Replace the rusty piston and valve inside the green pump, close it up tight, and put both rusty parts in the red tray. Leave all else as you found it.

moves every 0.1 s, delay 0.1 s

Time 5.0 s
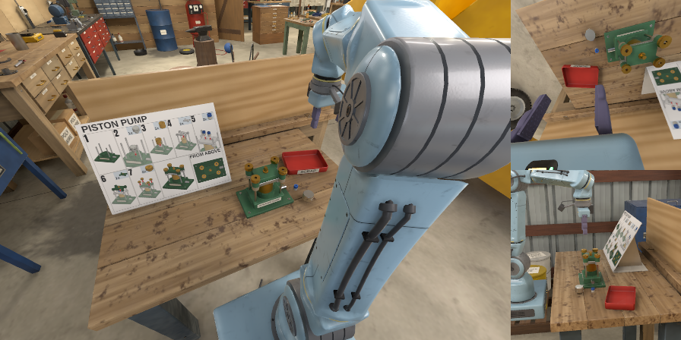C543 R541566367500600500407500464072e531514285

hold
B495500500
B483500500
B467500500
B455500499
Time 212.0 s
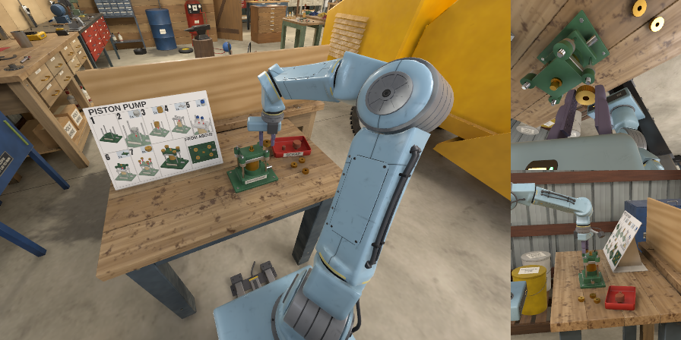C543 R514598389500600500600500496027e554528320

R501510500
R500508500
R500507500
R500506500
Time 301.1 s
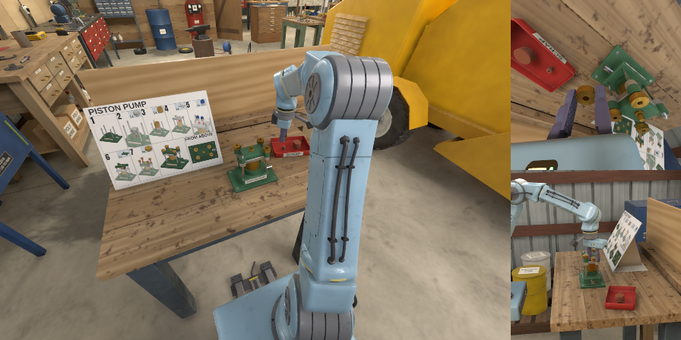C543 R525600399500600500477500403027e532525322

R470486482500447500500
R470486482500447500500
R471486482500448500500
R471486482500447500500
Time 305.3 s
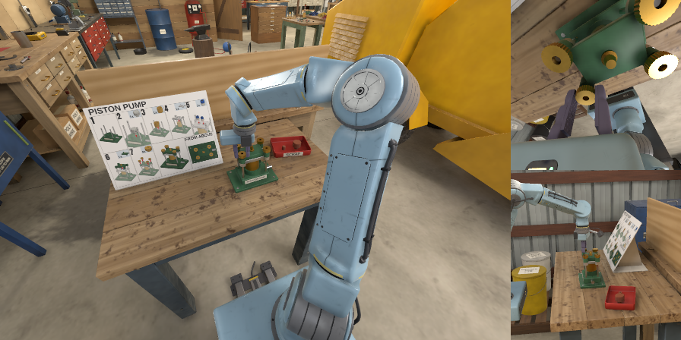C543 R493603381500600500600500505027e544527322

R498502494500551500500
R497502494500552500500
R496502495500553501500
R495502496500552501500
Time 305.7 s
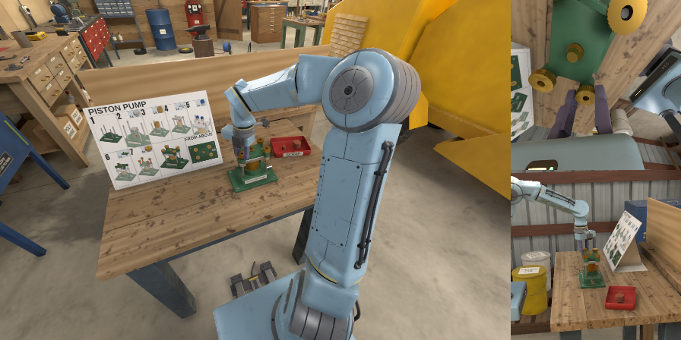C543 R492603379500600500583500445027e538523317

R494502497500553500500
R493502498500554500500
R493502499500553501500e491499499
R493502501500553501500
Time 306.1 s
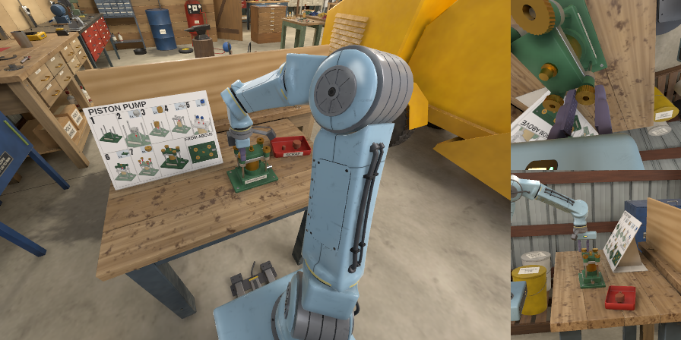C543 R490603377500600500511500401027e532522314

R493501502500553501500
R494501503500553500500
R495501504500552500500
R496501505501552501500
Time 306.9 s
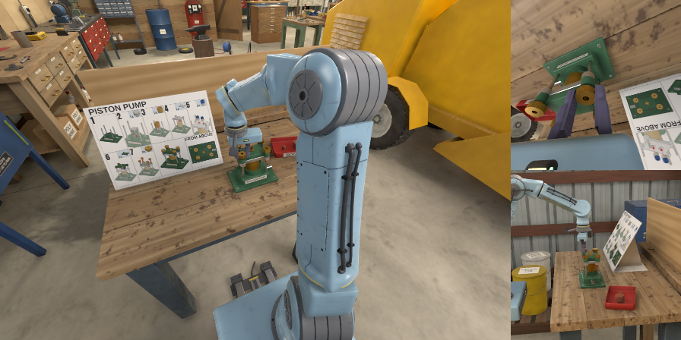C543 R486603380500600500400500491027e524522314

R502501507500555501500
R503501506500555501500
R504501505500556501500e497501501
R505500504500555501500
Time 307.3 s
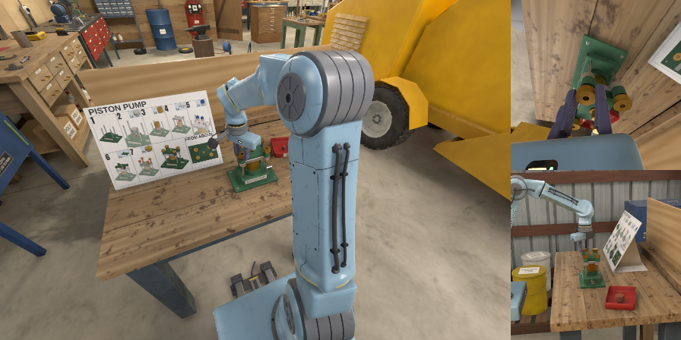C543 R487604382501600500418501558027e520522314

R506500503501555501500
R507500502501555500500
R507500500500555501500
R506500499500554501500
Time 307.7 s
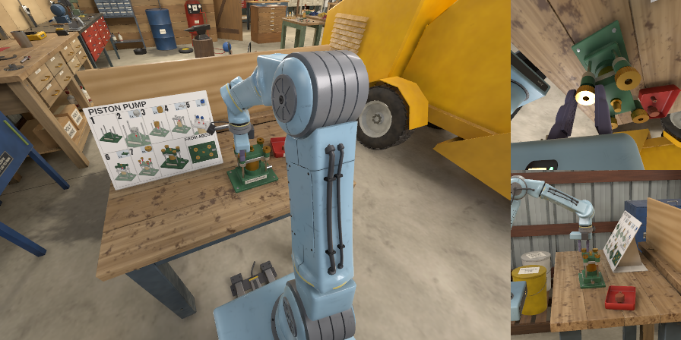C543 R489604384500600500497500600027e519522313

R506500498500552500500
R505500496500552500500
R505500495500552500500
R503500495500548500500
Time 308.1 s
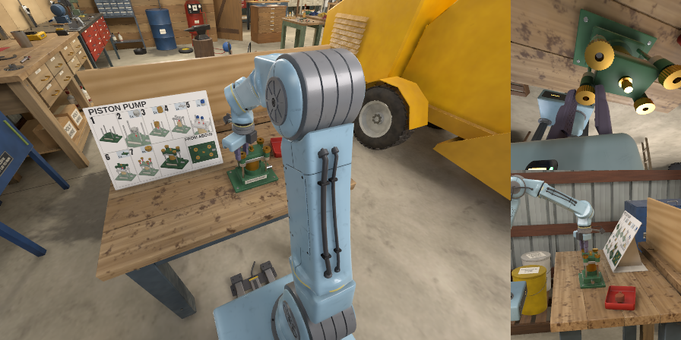C543 R492604383500600500571500571027e516521311

R502500495500545500500
R501500496500529500500
hold
R500500499500502500500
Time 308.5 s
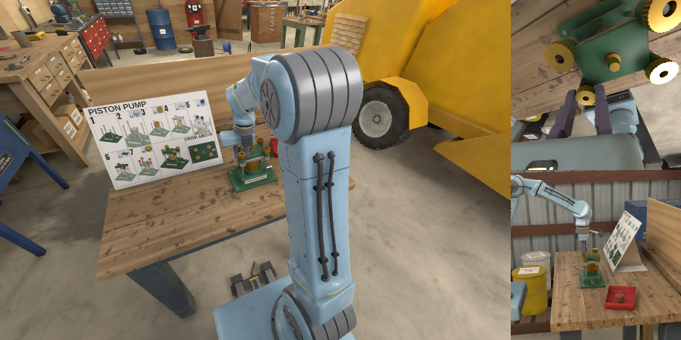C543 R493604381500600500599500517027e515521308

hold
R500500500500500500510
hold
R500500500500499500500
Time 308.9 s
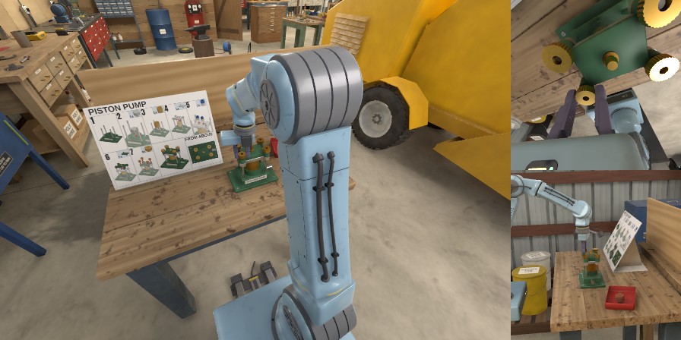C543 R493604381500600500599500515027e515521308

hold
R500500500500499500500
R501500501500490500500
R502500503500479500500
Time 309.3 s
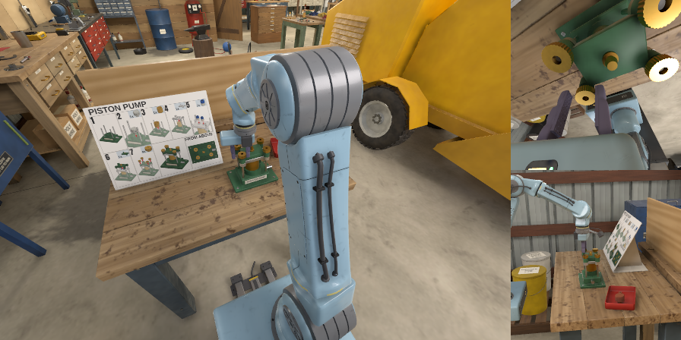C543 R493604381500600500599500516037e515521308

R501500506500465500500
R497500507500454500500e507502509
R495500506500448500500
R495500505500447499500
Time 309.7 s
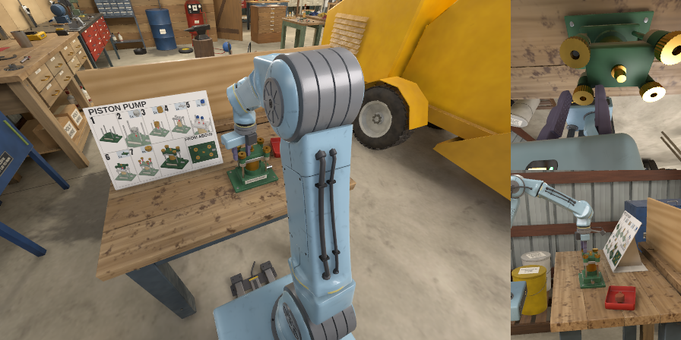C543 R493604383500600500580500560037e517521311

R493500503500447499500
R492500502500448500500
R492500501500446500500
R491500499500445499500
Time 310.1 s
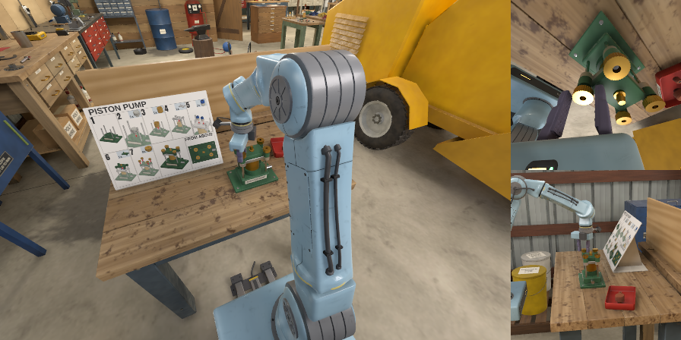C543 R491604385500600500522500598037e518522313

R492500497500445499500
R493500496500445500500
R494500494499445500500e509500503
R495500493500444499500e510500502
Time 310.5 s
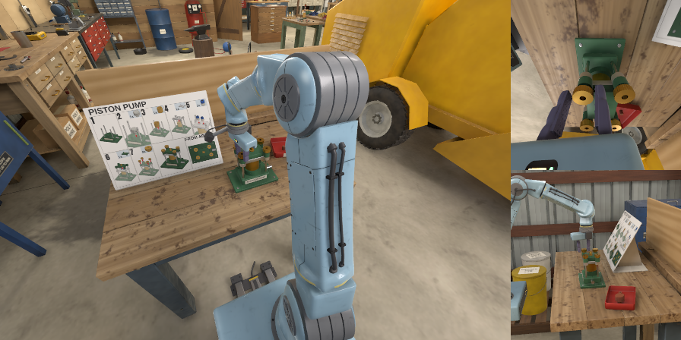C543 R487604384500600500443500582037e520522315

R497500493500446499500
R498500492500446500500
R500500492500447500500
R502500492500447500500
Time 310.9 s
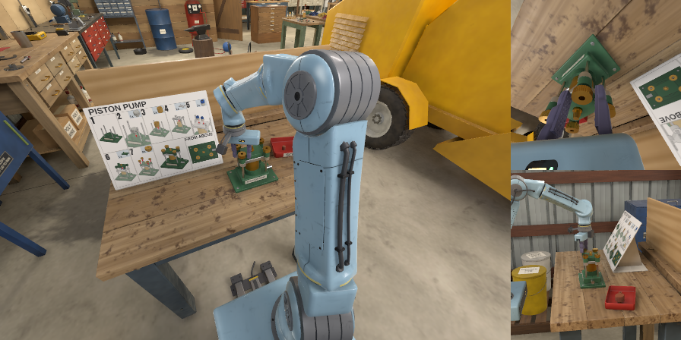C543 R485604381500600500400500503037e524522315

R503500493500448499500
R505500493500448499500
R506500494500449500500
R507500496500450500500e512500500
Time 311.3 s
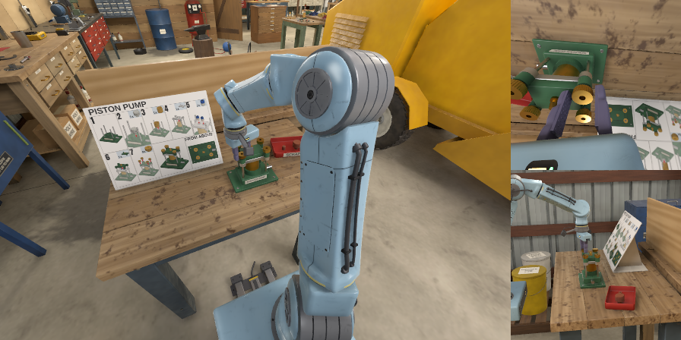C543 R486604378500600500422500438037e527521313

R508500497500450499500
R508500499500450499500
R507500500499449500500
R507501502499450500500
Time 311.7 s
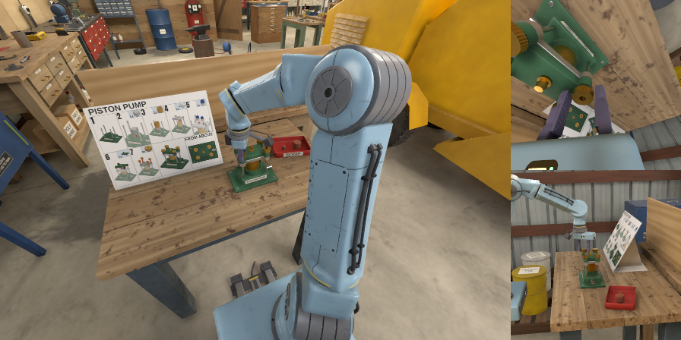C543 R489603376500600500496500400037e532521313

R507500503500450500500
R507500504500450500500e515504508
R506500506500449500500
R505500507500448500500
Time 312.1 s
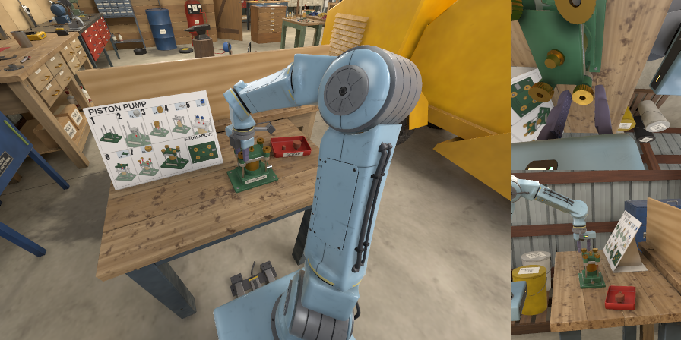C543 R492603377500600500567500425037e537522315

R502500507500447499500
R501500507500452499500
R499500506499462500500
R497500503499475500481
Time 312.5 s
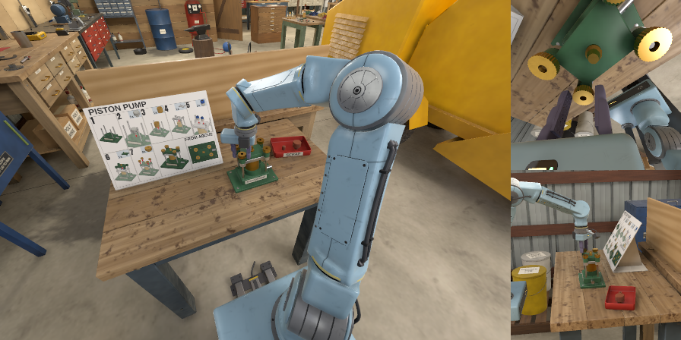C543 R494604380500600500600500493037e543526320

R498501502500488500500
R499500500
hold
hold
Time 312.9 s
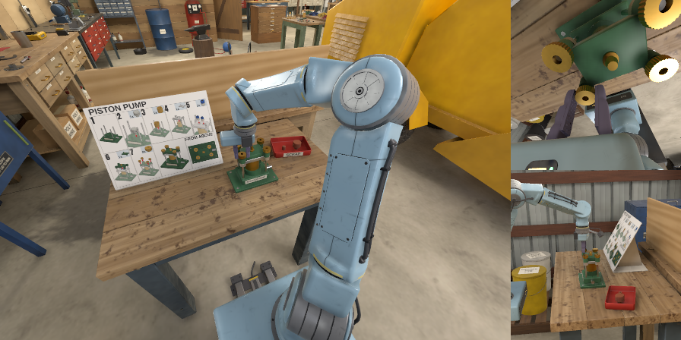C543 R493604381500600500599500516027e544527323

hold
hold
hold
R500500498500518500500
R500500495500537500500
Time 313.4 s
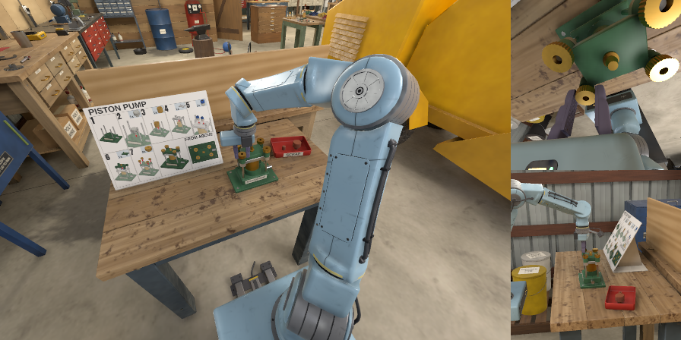C543 R493604381500600500599500516027e544527322

R499500494500547500500e490493489
R498500494500550500500e490494489
R497500494500551500500
R496500495501552501500
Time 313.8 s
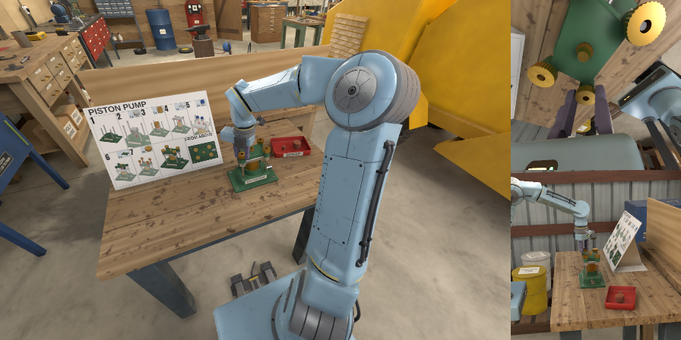C543 R493604379500600500588500453027e540524319

R495500496501553501500
R494500497500551500500
R494500498500552500500
R494500499500553500500
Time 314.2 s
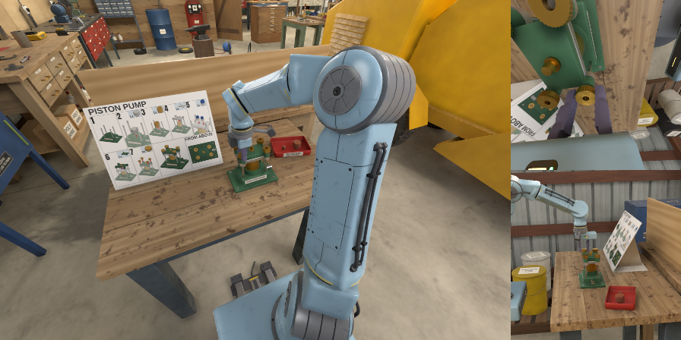C543 R491604377500600500529500404027e534522315

R494500501501552501500
R494500502501552501500
R494500503500551500500
R495499504500552500500
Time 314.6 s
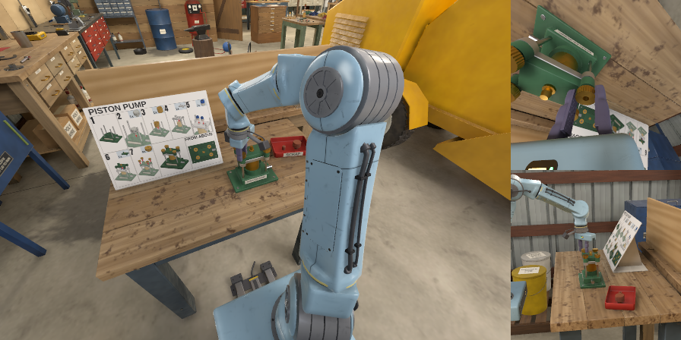C543 R488604377500600500461500408027e529521313

R496499505500552500500
R497499506501552500500e494501503
R498499506501552500500
R499499506500553501500
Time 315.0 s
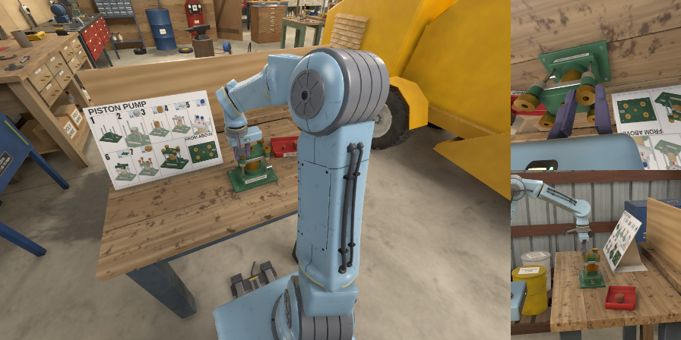C543 R486604379500600500404500471027e525522314

R500499507500554501500
R502499506500555500500
R503499506500554500500
R504499505500554500500
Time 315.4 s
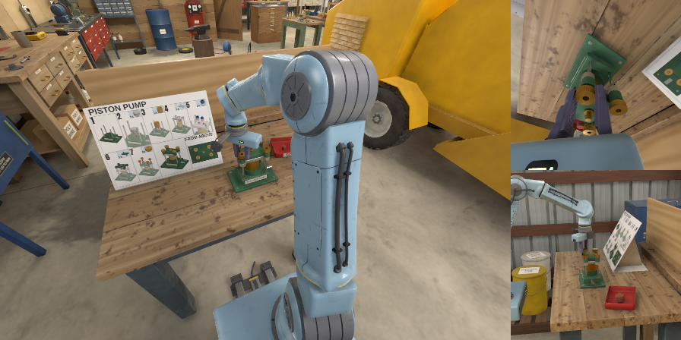C543 R487604382500600500413500550027e522522314

R505499504500555500500
R506499503500554500500
R506500502500555500500
R506500500500555500500
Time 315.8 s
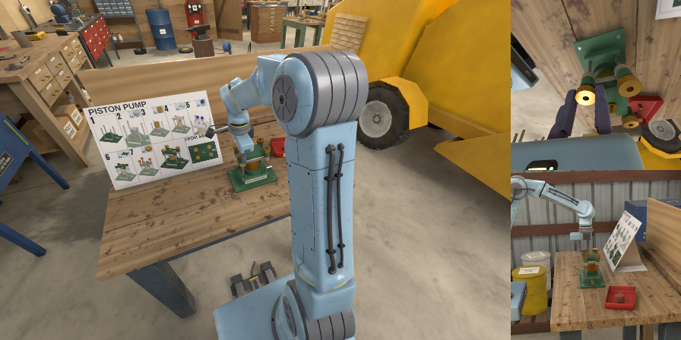C543 R489604384500600500477500597027e519522314

R506500499500553500500
R506500498500553501500e499498495
R505500497501552501500e500498494
R504500496500552500500
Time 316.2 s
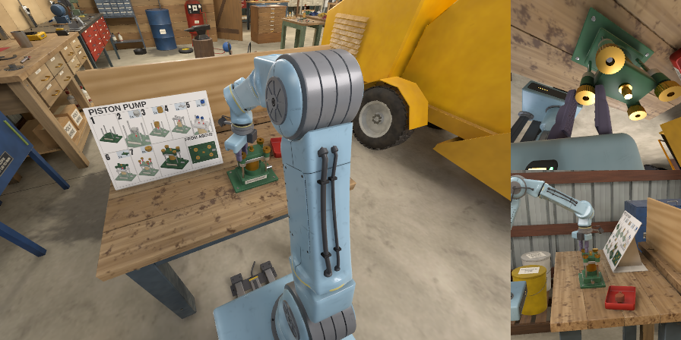C543 R491604383500600500555500583027e517522312

R503500495500550500500
R502500495500543500500
R501500497500529500500
R500500499500511500500
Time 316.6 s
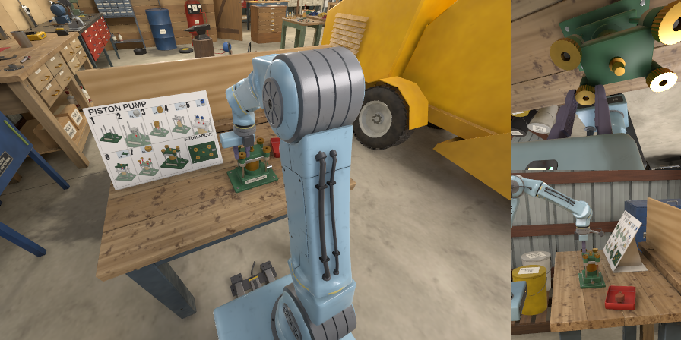C543 R493604382500600500595500532026e515521309

hold
R500500500
R500500500500500500511
hold
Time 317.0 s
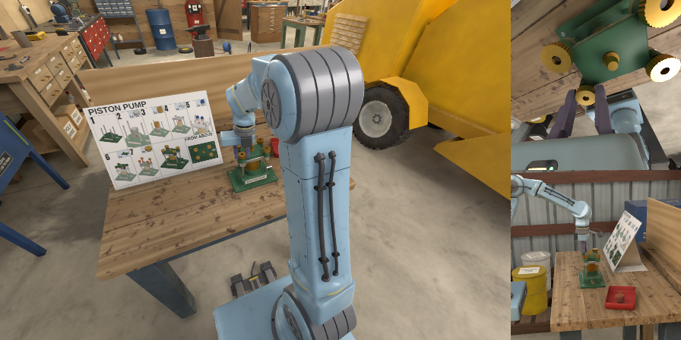C543 R493604381500600500599500515026e515521308

hold
hold
R500500500500499500500
R501500502500490500500
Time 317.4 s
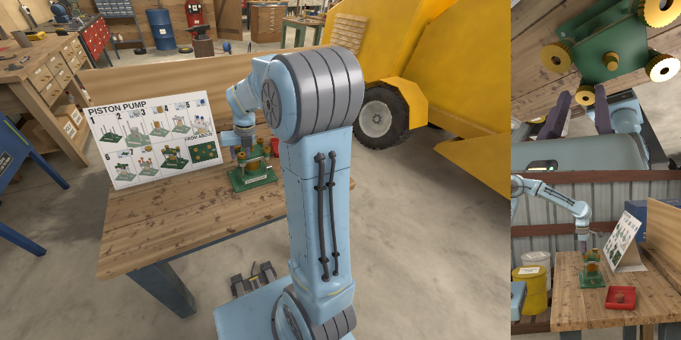C543 R493604381500600500599500515038e515521308

R502500504500478500500
R501500505500465500500
R498500506500454500500
R495500506500449500500
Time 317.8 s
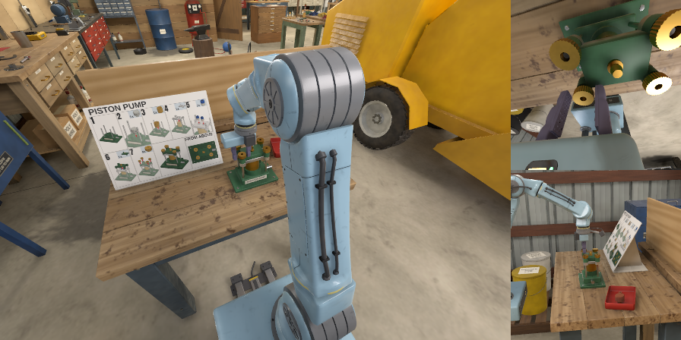C543 R493604382500600500589500545038e516521310

R494500506500447499500
R493500503500448499500
R492500502500447500500e507502507
R492500501500446500500
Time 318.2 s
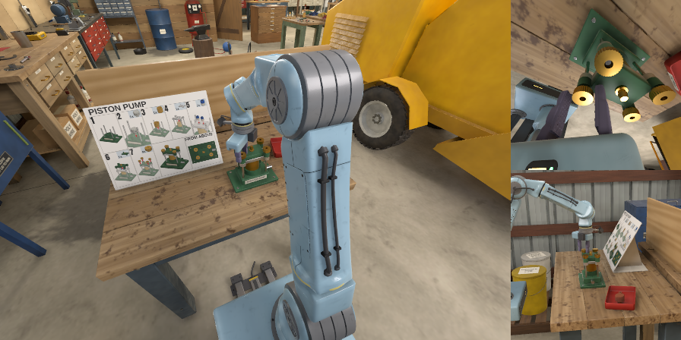C543 R491604385500600500531500595038e517522313

R493500499500446499500
R492500497500446499500
R493500496500445500500
R494500494500445500500
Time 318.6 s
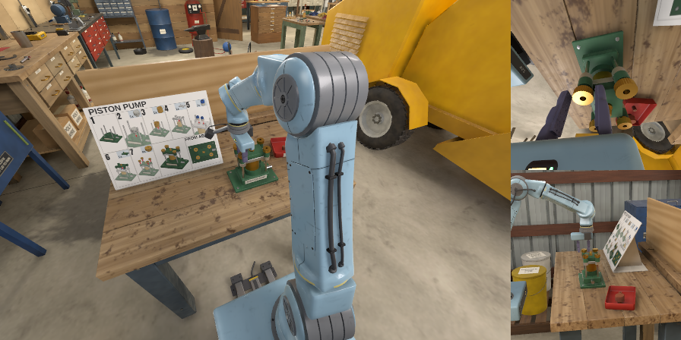C543 R487604384500600500451500587038e520523315

R495500492500445499500
R496500492500445499500
R498500492500446499500e510499500
R501500492500448500500
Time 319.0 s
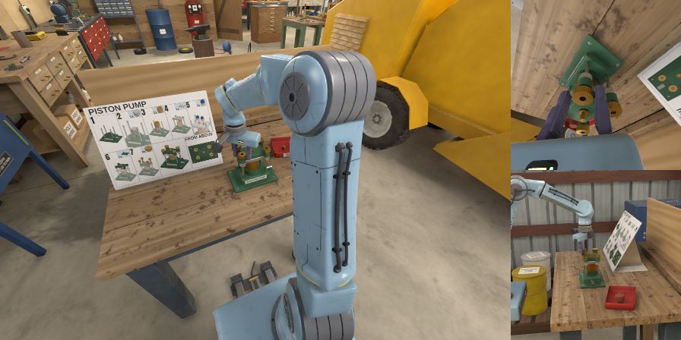C543 R485604381500600500403500522038e522522314

R503500492500447500500
R503500493500447499500
R504500494500449499500
R506500495499450500500
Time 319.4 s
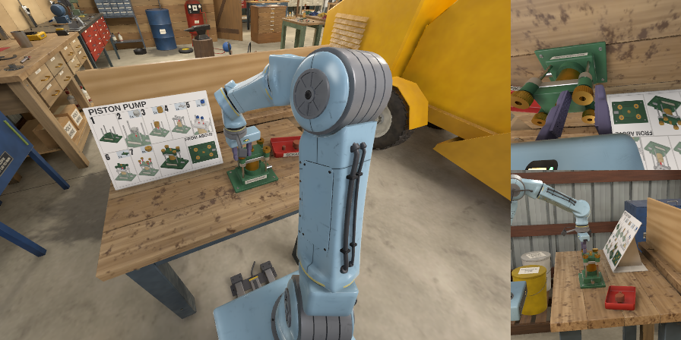C543 R486604378500600500411500454038e526522314

R507500496499450500500
R507500497500449500500
R507500498500450500500e513500501
R508500500500450499500e514501503
